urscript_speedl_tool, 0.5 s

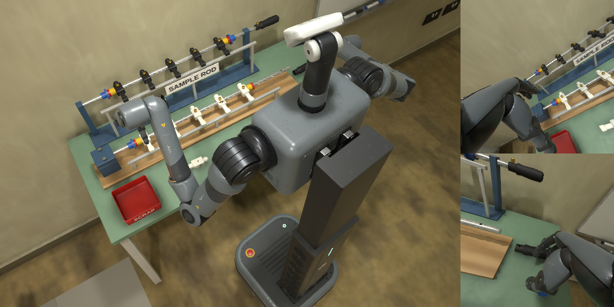R 341 1309 1277, -28 95 -17, -32 7 94, 27, tips 17 17 123, 26 76 125, 6 44 75, -13 40 67. L -353 1019 741, 0 100 0, 61 0 -79, 96, tips 17 13 122, 29 -106 123, 6 -107 125, -18 -107 121. Base. Camera 1390, -4 85 53, 100 4 0

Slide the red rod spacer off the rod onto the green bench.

speedl(in_tool([0.235, -0.004, 0.031, -0.05, -0.24, 0.00]), a=5) # right
rq_move(184) # right
set_thumb([0.000, 0.000, 0.000]) # right
set_index([0.000, 0.000, 0.000]) # right
set_middle([0.000, 0.000, 0.000]) # right
set_ring([0.000, 0.000, 0.000]) # right
speedl(in_tool([0.000, 0.000, 0.000, 0.00, 0.00, 0.00]), a=5) # left
rq_move(0) # left
set_thumb([0.000, 0.000, 0.000]) # left
set_index([0.000, 0.000, 0.000]) # left
set_middle([0.000, 0.000, 0.000]) # left
set_ring([0.000, 0.000, 0.000]) # left
set_base([0.000, 0.000, 0.000])
